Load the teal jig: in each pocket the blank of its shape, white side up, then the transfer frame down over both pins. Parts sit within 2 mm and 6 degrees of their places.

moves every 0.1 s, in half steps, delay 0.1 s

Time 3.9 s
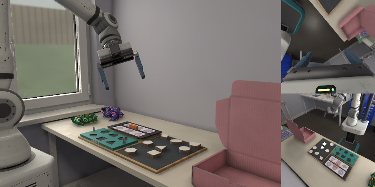C509 R488523451527587459596473506110e403435424

R498510557550540501500
R502508561550540501500
R509506565550538501500
R514504566548538500500
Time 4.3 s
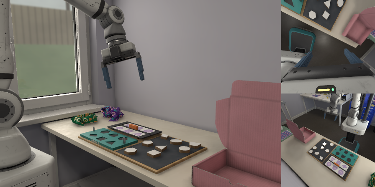C509 R489525465518598489592479466110e405435424

R519502565548538500500
R525500565549538499500
R527498556544536499500
R524496545538530499500
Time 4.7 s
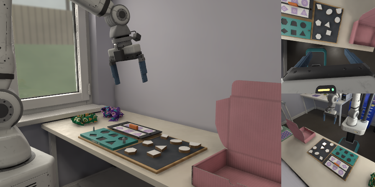C509 R494525476519597513580492441110e407435425

R517498529525520499500
R509498514514508499500
R503500505
hold
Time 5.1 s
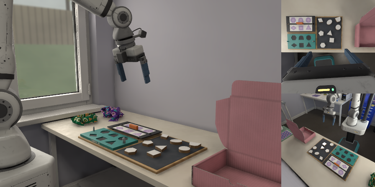C509 R496525480521595523575500434110e407436425

R500500500500500500500
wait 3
R500502500
R500510500e500510500
R500522500e500522500
R500532500e499536499
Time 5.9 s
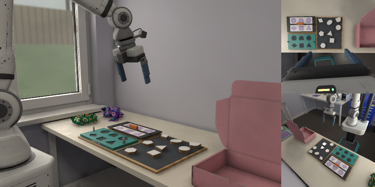C509 R496526480521595523575500434110e408438425

R500542500e500542500
R500550500e501544501
R500552500e503544503
R500550500e501544501
